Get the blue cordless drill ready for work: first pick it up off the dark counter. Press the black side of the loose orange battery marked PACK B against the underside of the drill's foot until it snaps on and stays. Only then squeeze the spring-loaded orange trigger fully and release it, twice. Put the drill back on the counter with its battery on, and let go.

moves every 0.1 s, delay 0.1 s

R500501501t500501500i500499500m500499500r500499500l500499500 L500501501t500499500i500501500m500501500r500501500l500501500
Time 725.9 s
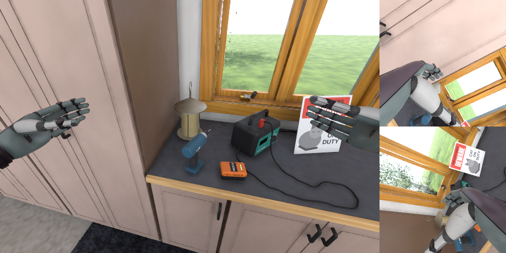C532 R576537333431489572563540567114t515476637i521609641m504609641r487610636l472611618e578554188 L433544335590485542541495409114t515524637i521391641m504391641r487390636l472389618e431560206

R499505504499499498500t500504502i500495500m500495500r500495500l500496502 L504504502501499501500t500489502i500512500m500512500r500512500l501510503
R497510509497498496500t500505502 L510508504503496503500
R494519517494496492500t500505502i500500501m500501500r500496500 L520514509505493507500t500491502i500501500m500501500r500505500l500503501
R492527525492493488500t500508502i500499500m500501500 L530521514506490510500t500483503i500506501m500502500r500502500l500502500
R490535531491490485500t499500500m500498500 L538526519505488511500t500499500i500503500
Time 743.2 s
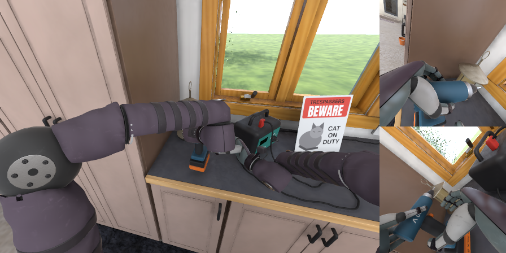C532 R529603378405503532532500595085t515492640i521592640m504592640r488593636l473595621e578546269 L513591388528556578594499466046t516489640i520426641m503430641r487436635l472434621e449541289

hold
hold
R493499501t500503500i500498500m500499500r500496500l500495500
R485499504501501499500t500514501i500492500m500496500
R477499507502501498500t500505500i500497500m500498500l500497500e488499505
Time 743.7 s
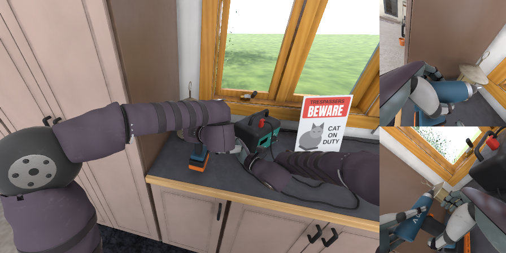C532 R527603379405503533533500595078t515497640i521588640m504591640r488589636l473591621e578546270 L513591388528557578594500466046t516489640i520426641m503430641r487436635l472434621e449541289

R473499508t501516501i500490500m500494500r500499500
R471500508t500495499i500501500m500498500
R473500508501500499500
R478501506
R483501504 Lt505466492m501513495r500502500
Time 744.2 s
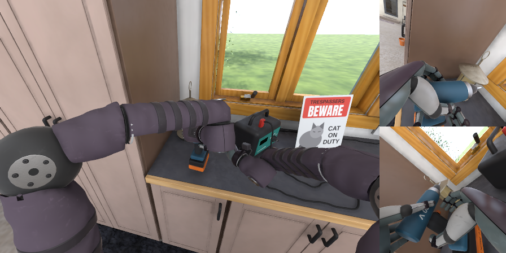C532 R516603383406504533533497594075t515497639i521587640m504587640r488589636l473591621e573546273 L513591388528557578594500466046t516489640i520426641m503430641r487436635l472434621e449541289

R490500502
hold
hold
Rt500506500i500494500m500494500r500494500l500494500
Rt500512500i500488500m500488500r500488500l500488500
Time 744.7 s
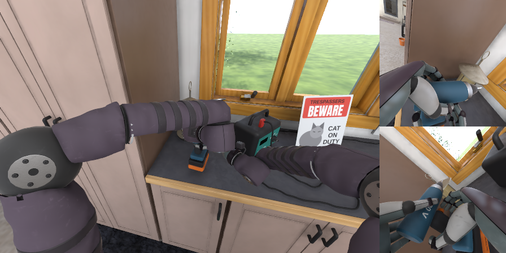C532 R514602384406504533533497594076t515497639i521587640m504587640r488588636l473590621e572546274 L513591388528557578594500466046t515489640i520426641m503430641r487435636l472434621e449541289

Rt500511500i500488500m500488500r500488500l500488500
Rt500509500i500488500m500488500r500488500l500488500
Rt500506500i500501500m500490500r500490500l500494500
Rt500506500m500495500r500495500l500495500
Rt500499500i500495499m500500499r500496500l500496500
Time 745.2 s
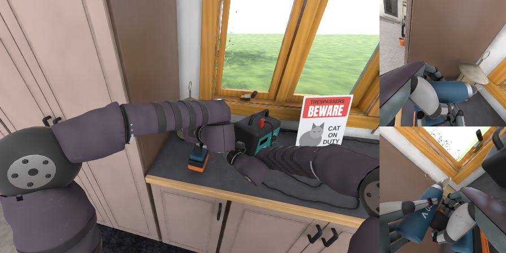C532 R514603384406504533533497594047t515511640i521577641m504568641r488569636l473573621e572546274 L513591388528557577594500466046t515489640i520426641m503430641r487435636l472434621e449541289

Rt501511499i499484497m500498499
Rt502524496i499478495m500494498
Rt502529494m500493498
Rt502532493i499478495m500490498r500496499l500497500
Rt502532492i499477494l500494500 L499497498501500500500
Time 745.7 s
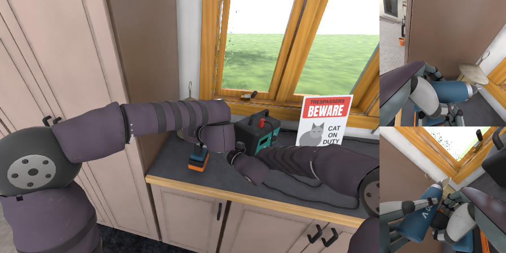C532 R514602384406505533533497594042t515513639i521572640m504567640r488567636l473569621e572546274 L513591388528557577594500466046t515489640i520426641m503430641r487435636l472434621e449541289

Rr500495499
Rt502531493i499478494 Lm501513494r500501500
Rt502528494i499480494m501492497
Rt501525495i499482495m501493498l500498500
Rt501522496i499484496m500494498r500497499
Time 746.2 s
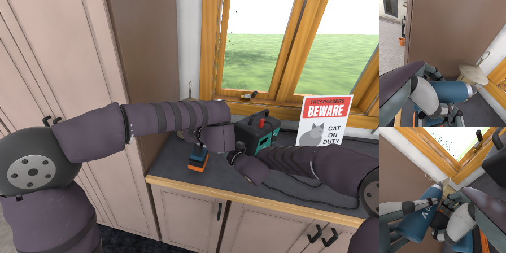C532 R514602384406504533533497594041t516512640i522571641m504565640r487566636l473564621e572546274 L513591388528556578594500466046t515489640i520426641m503430641r487435636l472434621e449541289

Rt500520497i499485497m500495499
Rt500518497r500498499l500500499
Rt500515498i499488497m500496499
Rt500507499i500495498m500498499r500499500l500500501
Rt500499500i500501500m500501500r500501500l500501501
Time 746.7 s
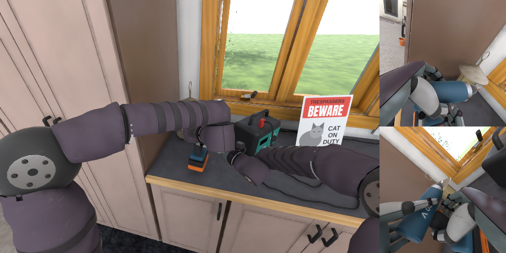C532 R514602384406504533533497594042t515511640i521571641m504565641r487566636l473564620e572546274 L513591388528556578594500466046t515489640i520426641m503430641r487435636l472434621e449541289

Rt500498500i500503500m500503500r500503500l500503500
Rt500496500i500504500m500505500r500505500l500504500
Rt500488499i500512499m500516499r500516500l500516501
Rt500489500i500514499m500516500r500516500l500515501
Rt499494500i499509499l500513500
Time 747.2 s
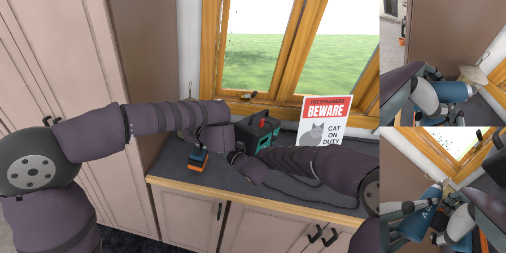C532 R514602384406504533533497594064t516501639i522582641m504578640r487578636l473576622e572546274 L513591388528556578594500466046t515489640i520426641m503430641r487435636l472434621e449541289

Rt499503500i499496500m500496500r500495500l500498498
Rt500512500i500488500m500488500r500488500l500492499
Rt500511500i500488500m500488500r500488500l500490499
Rt500509500i500488500m500489500r500495500l500495500
Rt500506500i500501500m500495500r500495500l500496500
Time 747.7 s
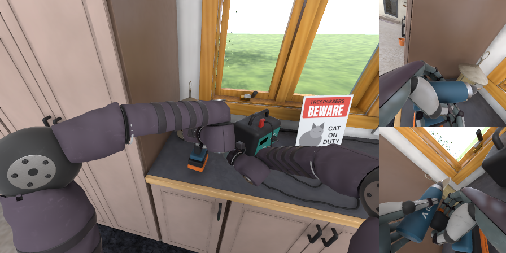C532 R514602384406504533533497594048t515510640i521575641m504570641r487571636l473572621e572546274 L513591388528556578594500466046t514489640i520426641m503430641r487435636l472434621e449541289

Rt500499500i500499500m500499500
Rt501510499i500492498m500498499
Rt502522497i499482496m500494498
Rt502529494i499482495m500492497
Rr500499500
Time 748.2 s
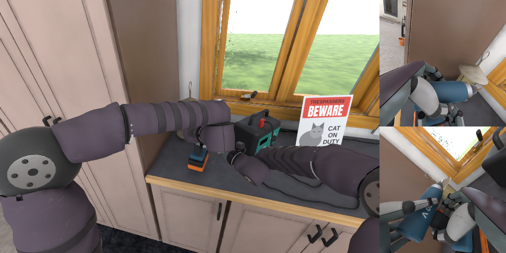C532 R514602384406504533533497594042t515513639i521572640m504567640r487568636l473570621e572546274 L513591388528556578594500466046t515489640i520426641m503430641r487435636l472434621e449541289

Rt502532492i499479495m501487497r501495499l500494500
Ri499478495
hold
Rt501527494i499482495m500490496
Rt501519497i499487497m500492498r500498499
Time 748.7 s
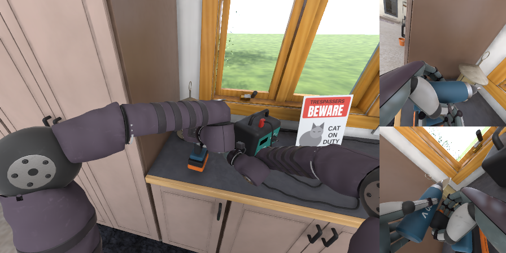C532 R514602384406504533533497594041t515512640i521571641m504566641r488566636l473564621e572546274 L513591388528556578594500466046t515489640i520426641m503430641r487435636l472434621e449541289

Rt500515498i500489498m500494498
Rt500514498i500490498
Rt500513498i500491498m500495498r500499500
Rt500506499i500496499m500498499
Rt500501500i499500500m500501500r500501500
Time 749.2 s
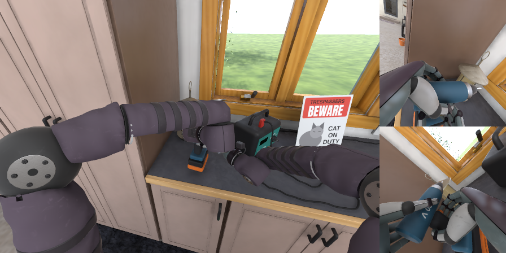C532 R514602384406504533533497594042t515511640i521571641m504566641r488566636l473564621e572546274 L513591388528556578594500466046t515489640i520426641m503430641r487435636l472434621e449541289

Rt500498500i500503500m500502500r500502500l500503500
Rt500496500i500504500m500504500r500505500l500505500
Rt500490500i500510500m500515500r500513500l500516500
Rt500486500i500518499m500518500r500514500l501516501
Rt500490500i500514499m500515500r500514500l500514500
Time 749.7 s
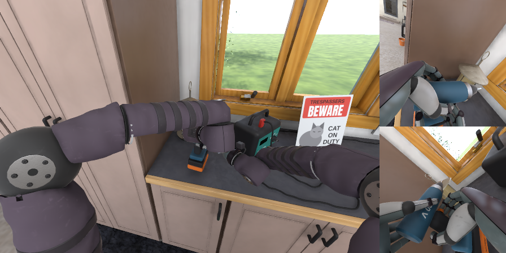C532 R514602384406504533533497594062t515502640i521581641m504578641r488577636l473576621e572546274 L513591388528556578594500466046t514489640i520426641m503430641r487435636l472434621e449541289

Rt500497500i500503499m500506499r500509500l500511499
hold
Ri500497500
R505500496
R514500493i500499500
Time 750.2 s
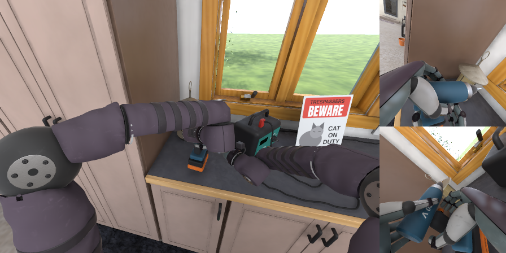C532 R514602384406505533533497594076t515496640i521588640m504587640r488588636l473590620e572546274 L513591388528556578594500466046t514489640i520426641m503430641r487435636l472434621e449541289

R527499489 Lt505466492i499522494
R540497485
R548496482 L500503497499500500500
R552496481 L500511497498500501500
R552494480 L500517497498499501500r500503499
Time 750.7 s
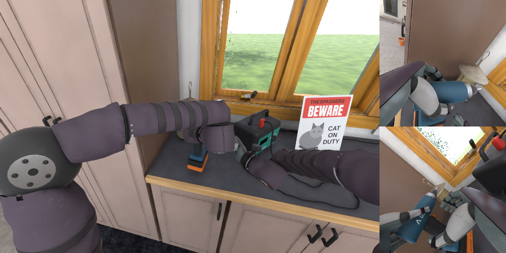C532 R530601378406504533533497594076t515496640i521588640m504587640r488588636l473590620e578545267 L513593388528557577594500466046t514489640i520426641m503430641r487435636l472434621e449541289

R552492481 L499519498498499501500
R550488481 L499516498
R547484482 L499511497
R540483484 L499506497
R532485487 L499504497
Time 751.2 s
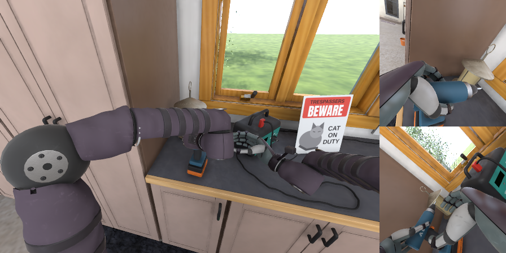C532 R549597372406504533533497594076t515496640i521588640m504587640r488588636l473590620e583544259 L513600388527559576594500467046t514489640i520426641m503430641r486435636l472434621e450542291

R520489491 L499503498
R510494495
hold
hold
hold
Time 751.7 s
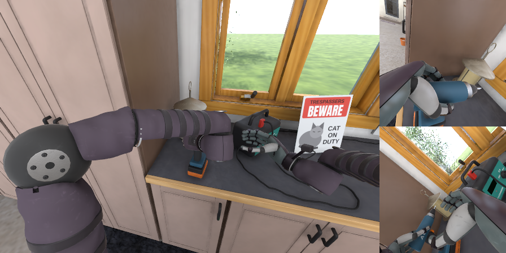C532 R556593369406504533533497594076t515496640i521588640m504587640r488588636l473590620e585543255 L513601388527558577594500467046t515489640i520426641m503430641r487435636l472434621e451542292

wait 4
R498500499
hold
hold
hold
L500502499t503476496i500516496m501510496r501501499
R500501499 Lt501493499i500505499m500503499r500501500
Lt500501500i500499500m500499500r500499500l500499500
Lt500503500i499497500m500497500r499496500l500496500
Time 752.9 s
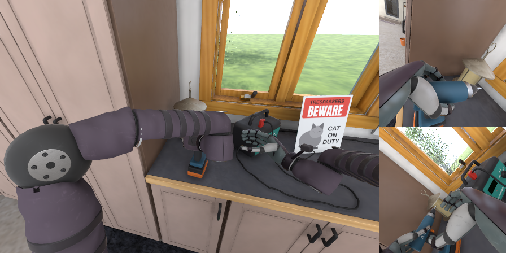C532 R556593369406504533533497594076t515496640i521588640m504587640r488588636l473590620e585543255 L513601388527558577594500467049t515491640i520425641m503429641r487435636l472433621e451542292

Lt500506500i500495500m500495500r500494500l500493500
Lt500515499i500485499m500487499r501486500l500481500
R499500499 L499501499t500510500i501489500m500487500r501486500
Lt500504500i501497500m501492500r500487500l500488500
L498499498t500505500i501496500m501491500r500486500l501492500
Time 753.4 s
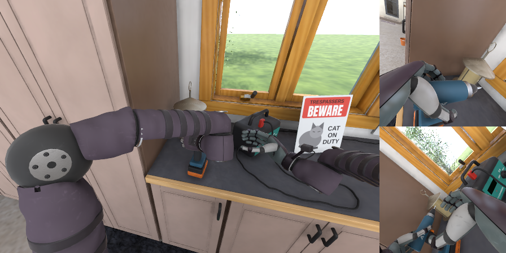C532 R556593369406504533533497594076t515496640i521588640m504587640r488588636l473590620e585543255 L513601388527559576594500467075t515504640i521412641m504414641r487417636l472413621e451542293

L498491496t500512500i500489500m500486500r500483500l500484500
L497480493
L496466488m500494500
L494456483
L492451479
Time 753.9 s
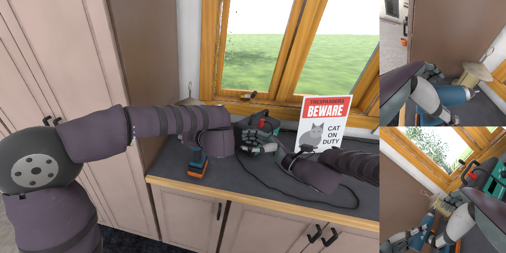C532 R556593369406504533533497594076t515496640i521588640m504587640r488588636l473590620e585543255 L512594385527559576594500467099t515515640i521401641m504401641r487400636l472397621e449542290

L491450475
L490451473
L490452471
L489455471
L490458472
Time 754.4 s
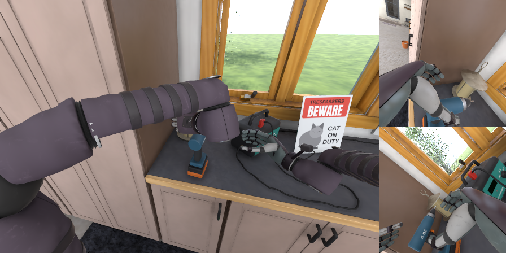C532 R556593369406504533533497594076t515496640i521588640m504587640r488588636l473590620e585543255 L508571374527559576594500467099t515515640i521401641m504401641r487400636l472397621e441539276

L491466476
L493474481
L496486488
hold
hold
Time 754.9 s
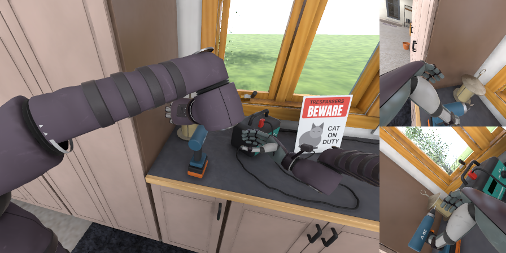C532 R556593370406504533533497594076t515496640i521588640m504587640r488588636l473590620e585543255 L506561367527559576594500467099t515515640i521401641m504401641r487400636l472397621e438539271

L499500499
hold
hold
hold
hold
